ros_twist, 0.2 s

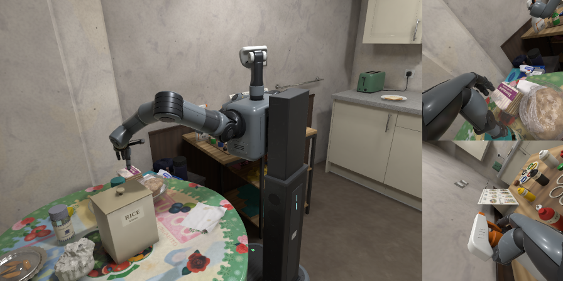R 786 -352 210, 89 -44 7, -41 -88 -25, 9, tips 16 38 121, 26 75 123, 6 52 120, -15 69 120. L 507 434 198, 14 -6 -99, -90 42 -15, 77, tips 17 0 124, 28 -94 124, 6 -93 124, -17 -94 121. Base. Camera -618 1021 762, 64 -67 -37, -74 -67 -5

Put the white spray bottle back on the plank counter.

right_twist: {linear: {x: -0.001, y: -0.006, z: -0.003}, angular: {x: 0.00, y: 0.00, z: 0.00}}
right_gripper: {position: 0.010}
right_thumb: {thumb_x: -0.005, thumb_y: -0.025, thumb_z: 0.008}
right_index: {index_x: -0.002, index_y: 0.023, index_z: 0.003}
right_middle: {middle_x: 0.000, middle_y: 0.008, middle_z: 0.000}
right_ring: {ring_x: 0.002, ring_y: 0.005, ring_z: 0.000}
left_twist: {linear: {x: 0.000, y: 0.000, z: 0.000}, angular: {x: 0.00, y: 0.00, z: 0.00}}
left_gripper: {position: 0.077}
left_thumb: {thumb_x: 0.000, thumb_y: 0.000, thumb_z: 0.000}
left_index: {index_x: 0.000, index_y: 0.000, index_z: 0.000}
left_middle: {middle_x: 0.000, middle_y: 0.000, middle_z: 0.000}
left_ring: {ring_x: 0.000, ring_y: 0.000, ring_z: 0.000}
cmd_vel: {linear: {x: 0.000, y: 0.000}, angular: {z: 0.00}}
